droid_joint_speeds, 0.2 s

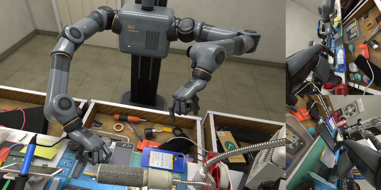R joints 91 35 -116 42 3 38 68, 786 -52 133, 47 8 -88, 10 99 14, 35, tips 17 11 112, 27 82 114, 6 44 75, -13 41 66. L joints 60 86 -46 120 81 -56 -10, 606 236 256, 35 24 -90, -57 82 0, 47, tips 17 -3 123, 27 -90 124, 6 -44 75, -13 -40 67. Torso joints 438. Camera 1085 138 767, -73 -9 -68, -17 98 6

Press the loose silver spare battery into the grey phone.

[0.05, 0.05, 0.02, 0.09, -0.02, -0.01, 0.04, 0.59, 0.003, -0.012, 0.007, 0.000, 0.003, 0.011, 0.000, 0.000, 0.000, 0.000, 0.000, 0.000, 0.00, 0.02, 0.01, 0.01, 0.01, 0.01, 0.00, 0.50, 0.000, 0.000, 0.000, 0.000, 0.000, 0.000, 0.000, 0.000, 0.000, 0.000, 0.000, 0.000, 0.000]
